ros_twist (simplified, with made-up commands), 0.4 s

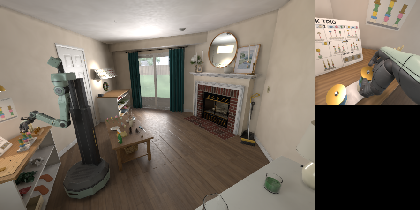R 235 -510 176, 37 -11 -92, -26 -97 1, 32, tips 21 21 132, 21 91 133, 8 52 89, -14 48 79. Base. Camera 1353 1292 853, -94 -16 -29, -15 99 -4

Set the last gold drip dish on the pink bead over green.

twist: {linear: {x: 0.023, y: 0.011, z: 0.038}, angular: {x: 0.00, y: 0.00, z: 0.02}}
gripper: {position: 0.032}
thumb: {thumb_x: 0.000, thumb_y: 0.000, thumb_z: 0.000}
index: {index_x: 0.000, index_y: 0.000, index_z: 0.000}
middle: {middle_x: 0.000, middle_y: 0.000, middle_z: 0.000}
ring: {ring_x: 0.000, ring_y: 0.000, ring_z: 0.000}
cmd_vel: {linear: {x: 0.000, y: 0.000}, angular: {z: 0.000}}
